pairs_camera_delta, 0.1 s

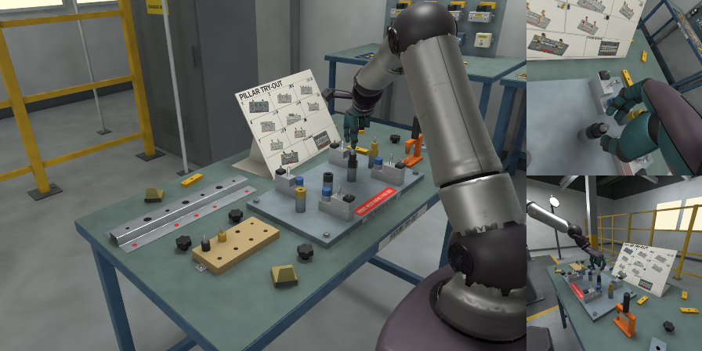R 260 -101 1204, 5 89 46, 1 -46 89, 28, tips 14 25 124, 24 68 125, 6 67 125, -10 43 58, -21 41 52. Base. Camera 591, -4 -89 -45

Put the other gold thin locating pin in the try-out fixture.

position x=-29 y=-17 z=-34 rotation rx=-0.1 ry=+0.0 rz=+0.0 grip=+3 thumb thumb_x=+0 thumb_y=-1 thumb_z=+0 index index_x=+0 index_y=+2 index_z=+0 middle middle_x=+0 middle_y=+3 middle_z=+0 ring ring_x=+0 ring_y=-2 ring_z=+5 little little_x=+0 little_y=-1 little_z=+4 | base forward=+0 left=+0 turn_left=+0.0
